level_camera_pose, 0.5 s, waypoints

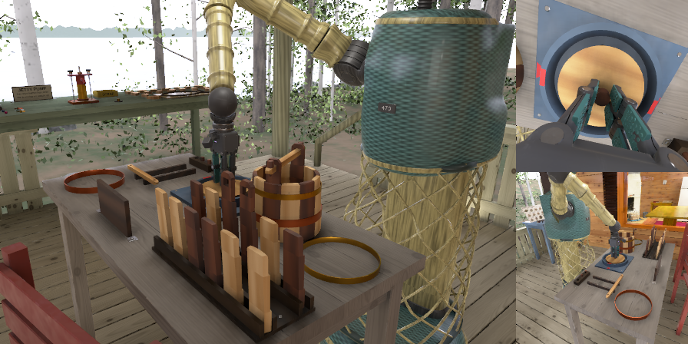R -101 422 1199, 0 100 0, -62 0 78, 22. Base. Camera 1271, 0 32 95, 100 -1 0
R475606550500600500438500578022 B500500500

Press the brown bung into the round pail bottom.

R475610550500600500437500578000
